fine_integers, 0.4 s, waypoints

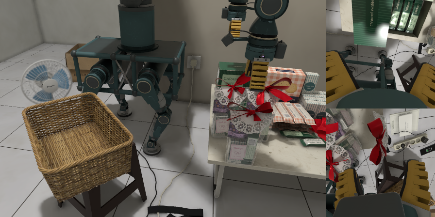R 493 -479 284, 0 0 -100, 2 -100 0, 70. L 457 -86 302, 0 0 -100, 0 -100 0, 87. Camera 364 -1123 555, -16 85 -51, 98 19 1
49312,-47869,28358,-31390,-264,53,6998,45713,-8604,30230,31410,2,15,8696

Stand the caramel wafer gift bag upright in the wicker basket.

50810,-47911,24493,-31390,-375,-75,6904,45704,-8617,30225,31411,-1,13,8715
